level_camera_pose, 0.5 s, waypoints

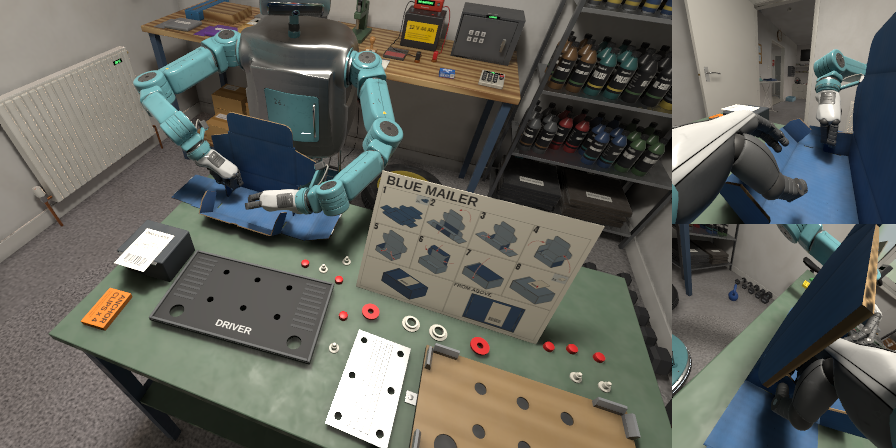R -276 692 829, 1 99 16, 91 6 -40, 0, tips 16 35 105, 20 49 106, 7 45 64. L -154 642 720, -43 67 61, 89 21 40, 55, tips 15 -12 124, 21 -82 125, 4 -82 125. Base. Camera 1540, 4 70 71, 100 -6 0
R431673457501599516591506460000t500500500i500500500m500500500 L462661430457567561589521540055t500500500i500500500m500500500 B500500500

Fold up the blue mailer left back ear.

R430676457500599516591507459000t504515492i503488492 L465659425436547562573512567056
